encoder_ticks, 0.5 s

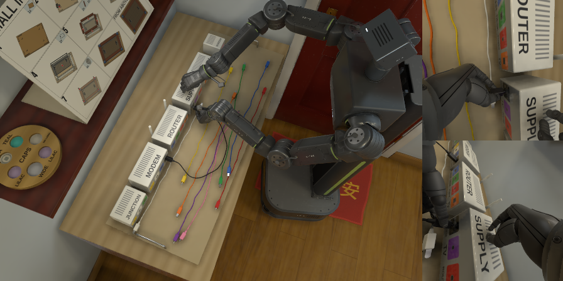R joints 83 29 -108 75 -143 26 -134, 688 -106 112, 36 -7 -93, 78 57 26, 0, tips 11 32 103, 13 51 105, 5 37 62, -8 33 55, -18 33 50. L joints 39 -2 -36 67 21 -67 142, 635 -49 52, 48 -77 -42, -10 -53 84, 1, tips 11 -30 104, 13 -50 105, 6 -38 52, -9 -36 47, -18 -35 43. Torso joints 764. Base. Camera 549 707 1397, 1 -41 -91, -100 -8 3
2996,2381,821,2902,424,2349,527,0,11,32,103,13,51,105,5,37,62,-8,33,55,-18,33,50,2493,2030,1636,2806,2284,1282,3669,1,11,-30,104,13,-50,105,6,-38,52,-9,-36,47,-18,-35,43,764,0,0,2048

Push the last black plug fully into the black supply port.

2980,2377,820,2888,419,2341,532,29,24,3,106,13,50,105,5,37,61,-8,34,55,-17,33,50,2554,2016,1588,2739,2306,1246,3760,0,16,-55,93,19,-25,93,6,-38,52,-9,-37,47,-18,-35,43,764,0,0,2048
